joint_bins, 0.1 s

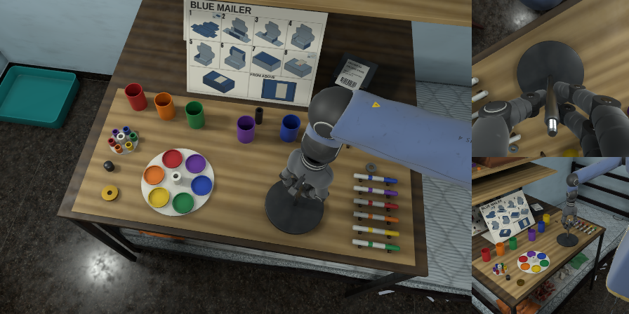R joints 104 60 -117 122 -74 -2 102, 611 -368 915, 1 0 -100, 66 75 1, 0, tips 0 -14 177, 15 14 178, -15 2 175. Torso joints 729. Base. Camera 268 -207 1797, 44 1 -90, 0 -100 -1

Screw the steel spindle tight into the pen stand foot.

129 128 126 128 129 128 164 0 128 128 128 128 128 128 128 128 128 128 128 128 128
